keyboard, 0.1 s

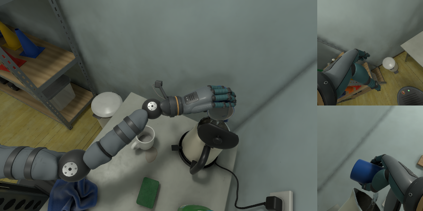R 226 414 288, 84 53 7, 52 -84 14, 70, tips 15 6 124, 21 91 125, 4 92 125, -12 92 121, -27 92 108. L -456 205 386, 0 100 0, -44 0 -90, 96, tips 15 12 123, 21 -106 124, 4 -106 125, -13 -107 122, -28 -104 102. Camera 707, 6 84 55, 100 -7 0

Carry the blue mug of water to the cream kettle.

R> d1 r2 s1 i3 e1 l1 x15
